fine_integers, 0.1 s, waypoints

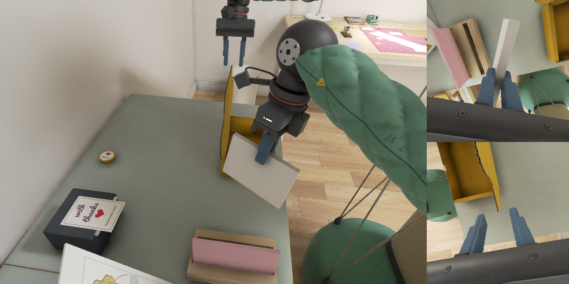R 680 -184 985, -3 31 -95, 100 -1 -3, 36. L 585 208 971, 16 9 -98, -49 -86 -16, 11. Base. Camera 637 595 1328, 10 -75 -65, -99 -14 2
68037,-18416,98536,-20537,-20202,-2966,3593,58474,20789,97092,-28999,7880,-1968,1110,0,0,0

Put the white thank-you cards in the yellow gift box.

68068,-18393,98525,-20594,-20101,-3020,3593,58039,15957,96141,-27400,10868,-2694,0,6,-36,4
